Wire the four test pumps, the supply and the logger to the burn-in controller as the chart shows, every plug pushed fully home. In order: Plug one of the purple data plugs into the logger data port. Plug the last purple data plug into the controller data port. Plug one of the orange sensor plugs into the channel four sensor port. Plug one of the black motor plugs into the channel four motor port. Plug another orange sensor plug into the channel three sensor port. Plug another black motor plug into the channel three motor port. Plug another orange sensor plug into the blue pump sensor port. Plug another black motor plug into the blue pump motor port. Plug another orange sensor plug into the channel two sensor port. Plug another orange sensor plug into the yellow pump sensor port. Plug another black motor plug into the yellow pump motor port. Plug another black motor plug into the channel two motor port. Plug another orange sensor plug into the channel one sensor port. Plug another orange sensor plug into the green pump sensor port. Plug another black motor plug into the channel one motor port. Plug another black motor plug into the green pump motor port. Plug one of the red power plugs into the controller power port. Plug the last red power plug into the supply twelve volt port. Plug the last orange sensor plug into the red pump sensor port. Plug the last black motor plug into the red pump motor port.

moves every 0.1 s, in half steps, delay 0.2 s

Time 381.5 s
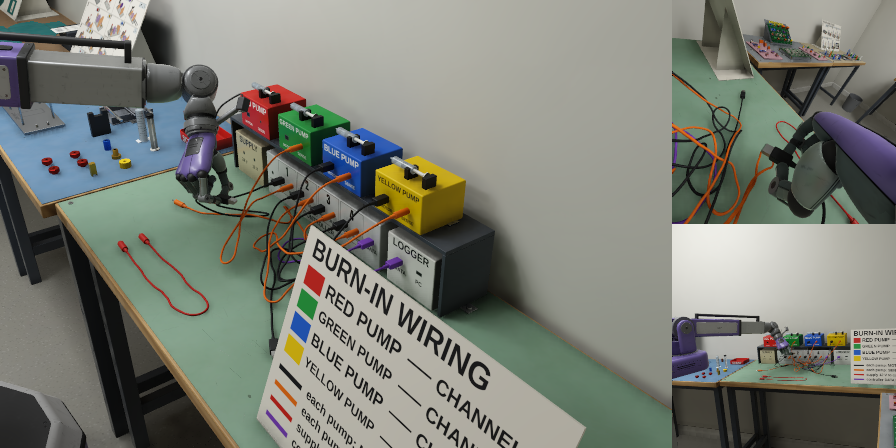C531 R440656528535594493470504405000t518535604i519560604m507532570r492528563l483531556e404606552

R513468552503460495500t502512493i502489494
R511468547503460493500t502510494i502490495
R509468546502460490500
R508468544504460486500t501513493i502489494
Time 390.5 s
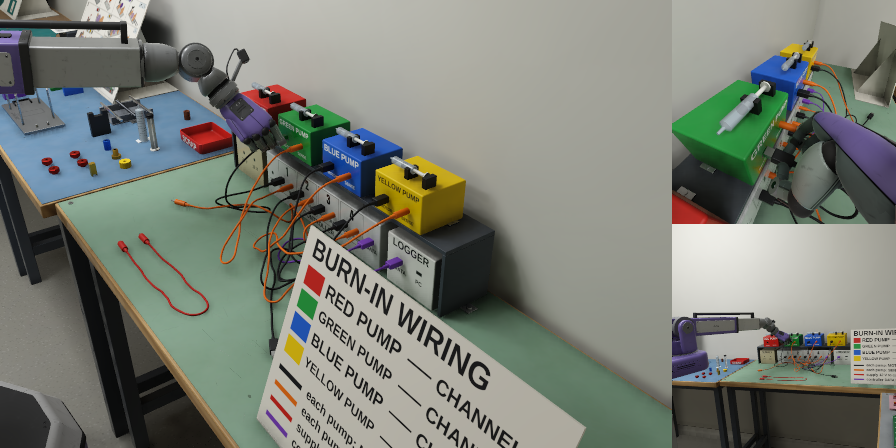C531 R462646571535585539561510422000t518535604i519560604m507532570r492529563l483531556e401600564

R498498499i504483489
R490498493
R487498490496500505500
R489498490490502508500t502518489i503485491
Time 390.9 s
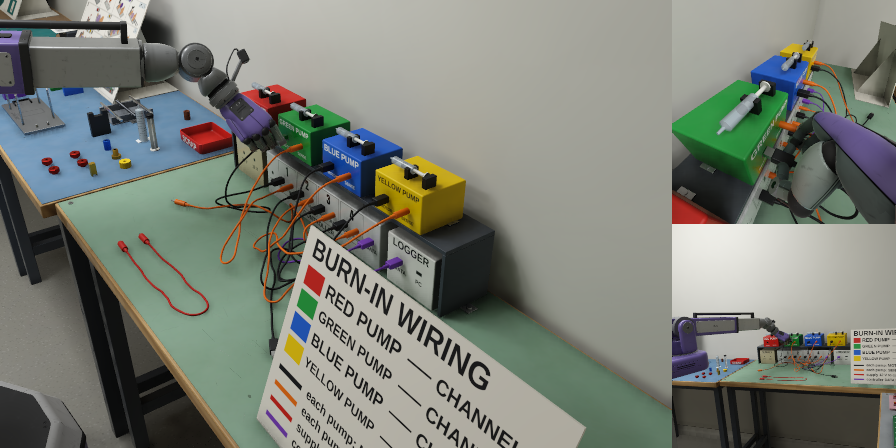C531 R462646571535585539561510422000t518535604i519560603m507532570r492529563l483531556e400600564

R495496496486504511500t502513492i502489494m500500499
R498498499483504514500t501509495i501492497l501500500
R498498499486504511500
Ri502492496l500500501
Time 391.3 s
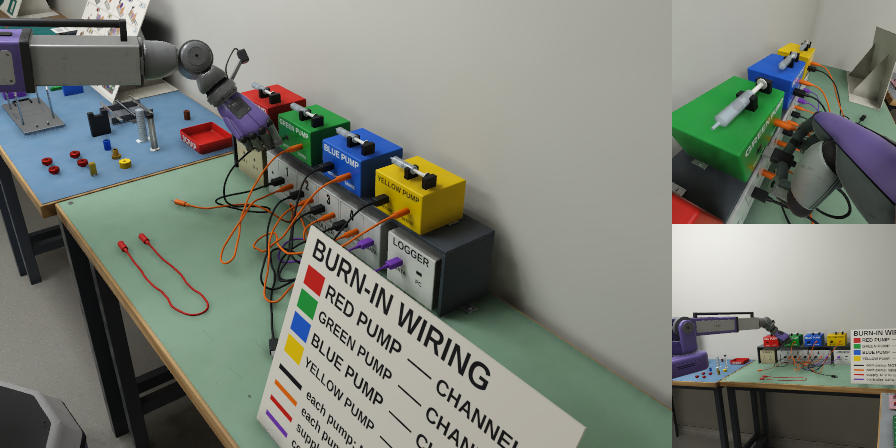C531 R460646569532589533560509420000t519535604i519560604m507532570r492529563l483531556e401599565

R498496499497500501500i502491495m500500501
hold
R499498497
hold
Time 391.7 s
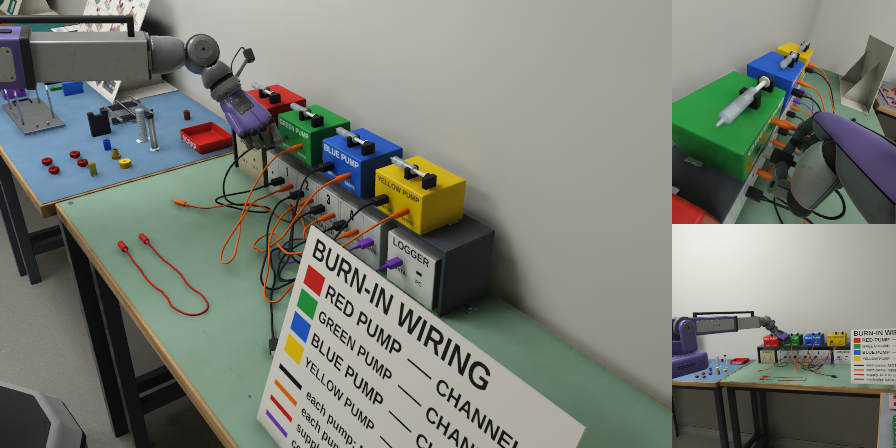C531 R460646569528592527558506419000t519535604i519561605m507532569r492529563l483531556e403598568

hold
R502498501
R507498503
R509498504
R507498503
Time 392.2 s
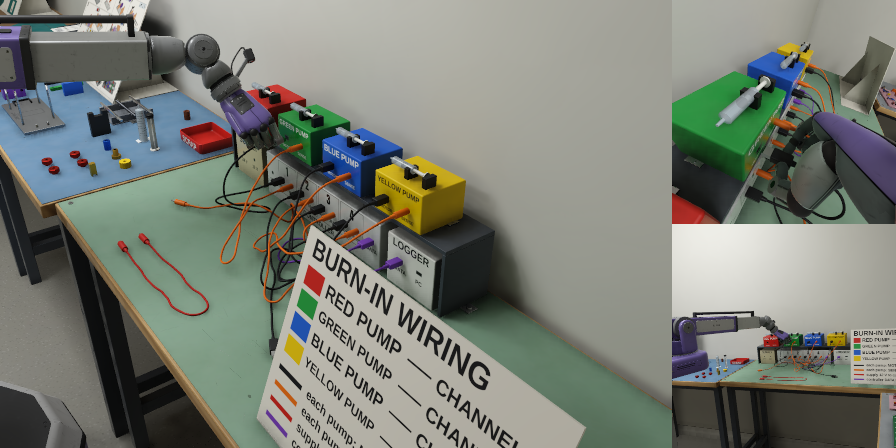C531 R460647569528592527558506419000t519535604i519561605m507532570r492529563l482531556e403598568

R504498502504502502500
R502498501505504503500
hold
R500498500502502501500t502511494i502489493l501500501
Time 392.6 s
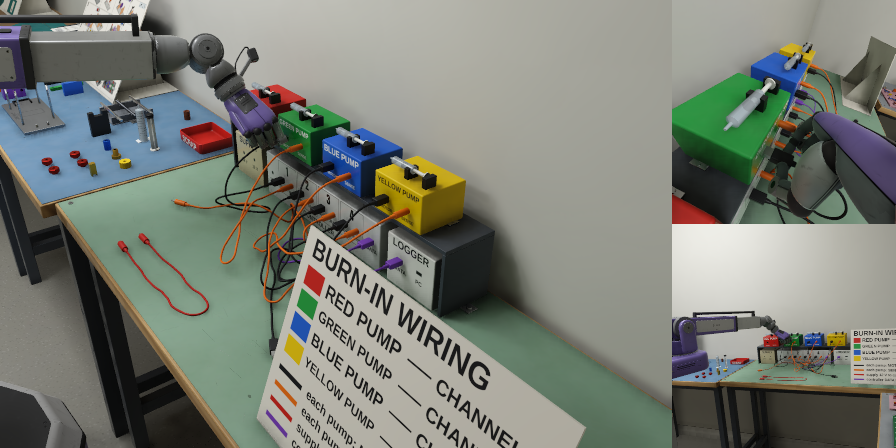C531 R462647570528592527558507419000t518535604i519561604m507532570r492529563l482531556e405598569

Rt502513493i502487492
Rt502515492i502486491
Rt503517490i503484490
R502498501t504525483i505477482m500501501r499500500
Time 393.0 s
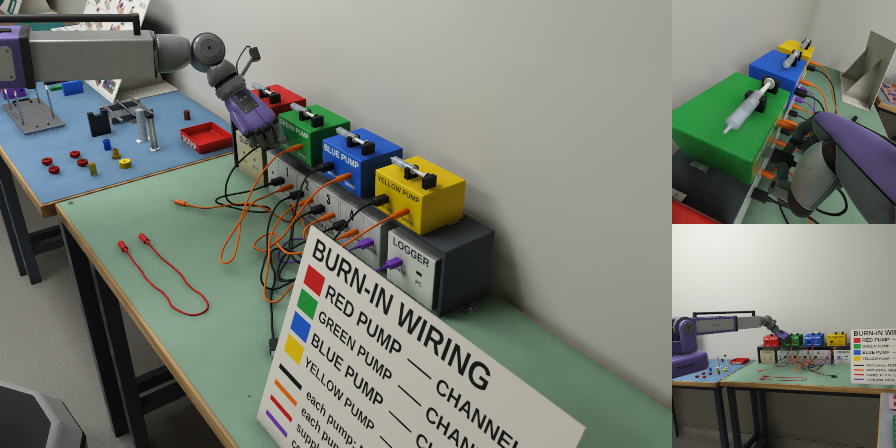C531 R462647571527592529556509418000t518535604i519560604m507532570r492529563l483531556e406597569

R504498502500498500500t505529477i505474476
R505498503t505531476i507474476
R507498503t505531475r500500499
R508498506498500499500t506530475m500500499
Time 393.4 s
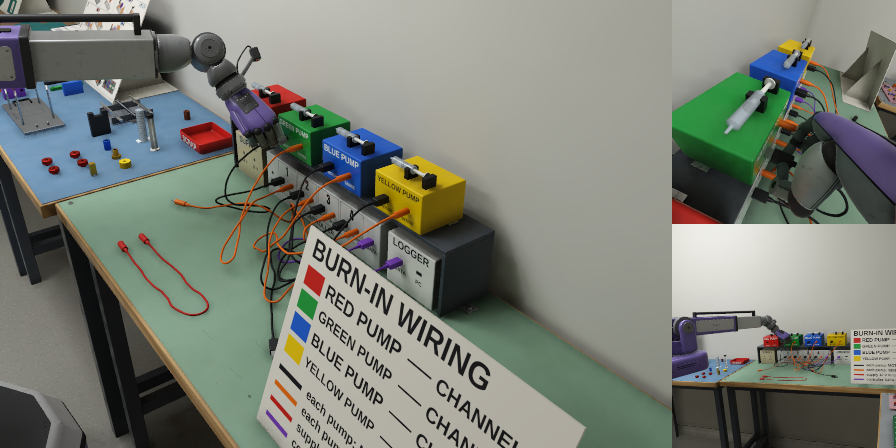C531 R462647571527592529557509418000t518535604i519559604m507533570r492529564l483531556e406597569

R510500507495500496500
R510500507
R512500508498502499500
R514500509503504503500
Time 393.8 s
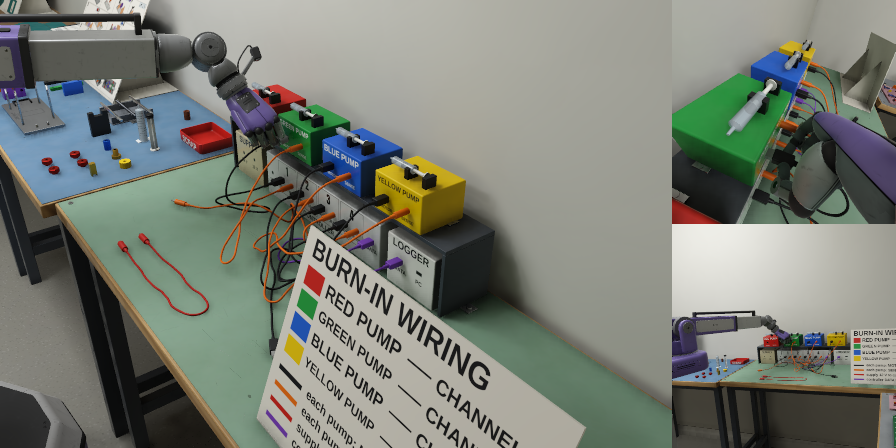C531 R462646571528592528557507418000t516536604i519560604m507533570r492529564l483531557e406598570

R515502511508506506500
R515502509510506507500
R514502509508506506500
R514502509503504503500
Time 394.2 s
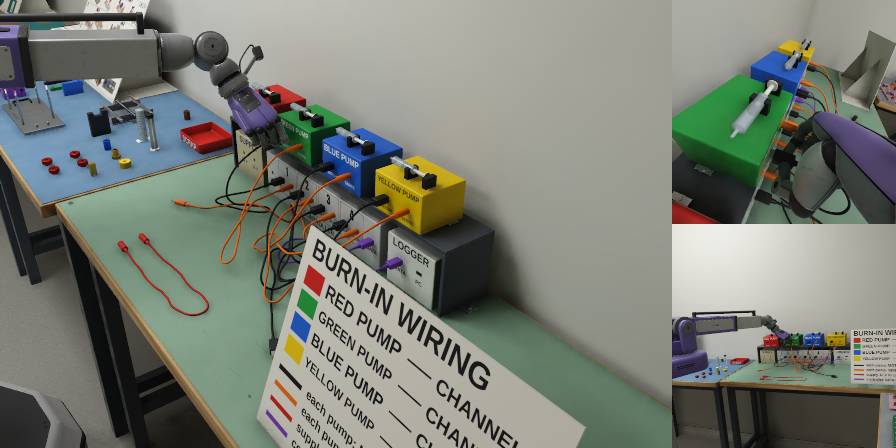C531 R463646572527592529555510417000t516536604i519561604m507533570r492529564l483531557e408597570

R515504509498504499500
R512502508498504499500
R514504509
R515504509501500503500t507529476i508473475
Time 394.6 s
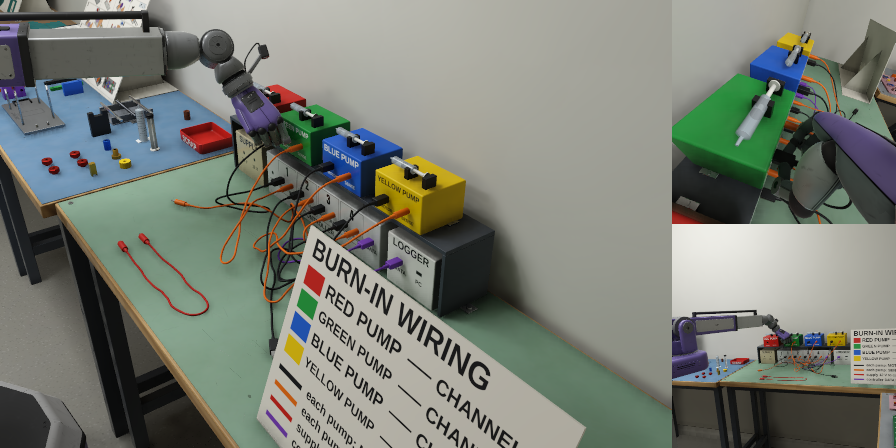C531 R464646573527591531551513415000t516536604i519560604m507533570r492529564l483531557e410597571

R516504508501500503500
R515504507
hold
hold
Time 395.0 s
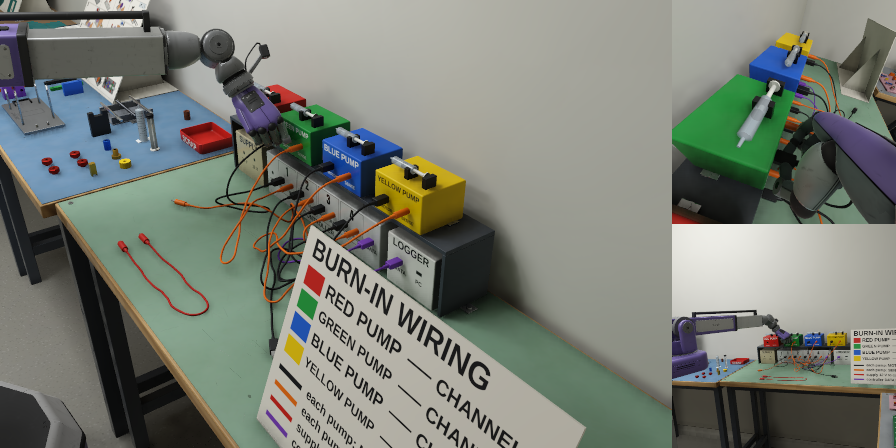C531 R464646573527591531550514415000t514537603i519561604m507533570r492529564l483531557e411597571

R504500500495492497500
R495498496491486496500t506523484i505477483
R494498495t502509495i502491495
R495498496496496498500t498500500i500501500r500499500l500499500
Rt498499499r500499500l501500500
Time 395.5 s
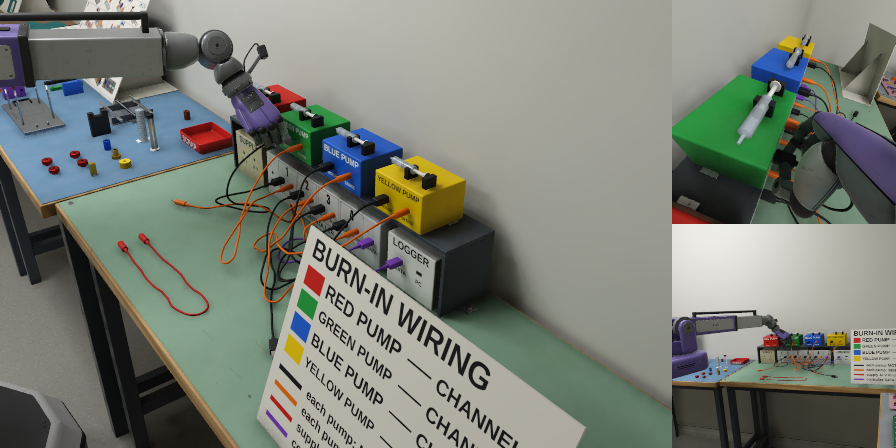C531 R464646573527591530554511417000t516537604i519561604m507533570r492529564l483531557e409597571

Ri499501500r500501500l500501500
Rt499499499r500501500l500501500
Rt499497500i499502500
Rt500493501i499505500m500500504r500500503l500499504
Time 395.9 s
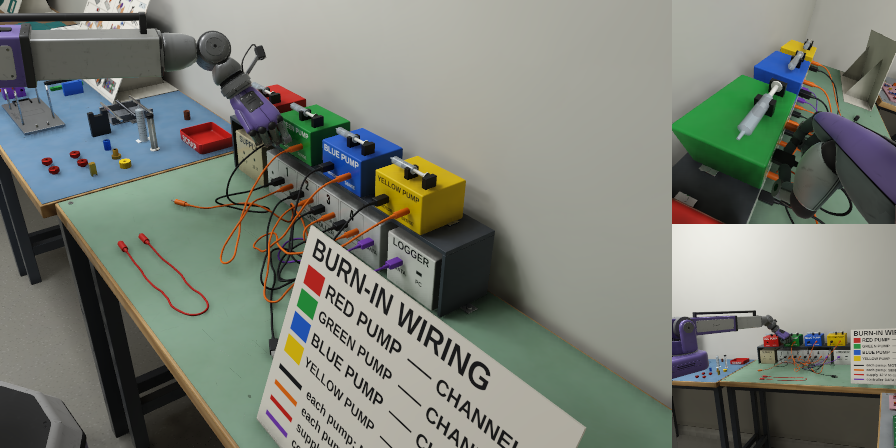C531 R464646573527592529556509417000t514535604i518563604m507533570r492529564l482531556e408597571

Rt502493501i499505501m500501505r499501507l501499507
Rt503497500i500502501m500501511r499500505l500500506
Rm499502511r500500506l500502509
Ri500499500m499503510r500500505
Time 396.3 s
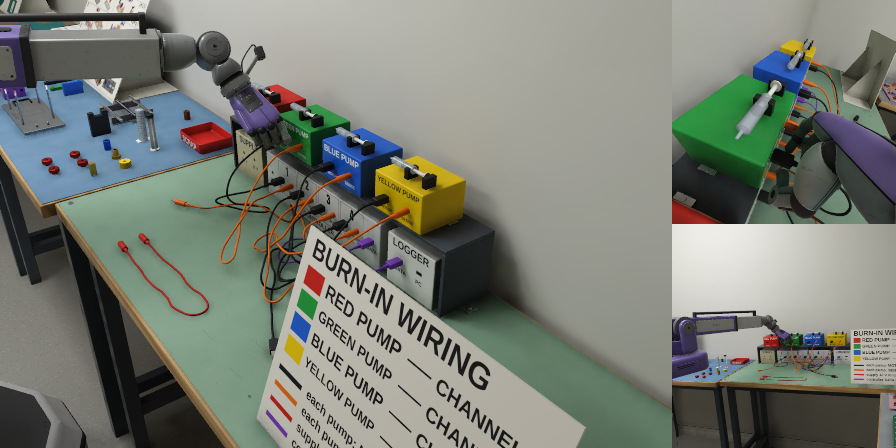C531 R464647572527592529556509417008t515528605i517568605m507533574r492529569l482530561e408597571

Rr500500504
Rt501500500r499501503
Rl500501502
Rm500500501
R490488493500498500500r500501501l500500502
